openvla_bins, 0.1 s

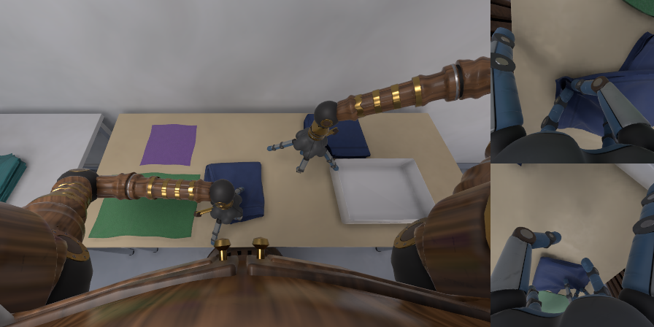R 243 -16 861, -5 49 87, -31 82 -48, 65, tips 0 -43 179, 146 0 158, 0 42 179, -144 0 159. L -72 223 868, 0 47 88, -89 -40 21, 1, tips 0 10 177, 129 0 170, 0 -10 175, -128 0 171. Base. Camera 1705, 0 -47 -88

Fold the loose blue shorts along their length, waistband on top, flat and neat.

125 128 129 126 128 134 79 128 128 128 128 128 128 128 127 128 128 128 128 128 128 128 128 128 128 29 128 131 128 131 128 126 128 125 128 125 128 126 128 128 128
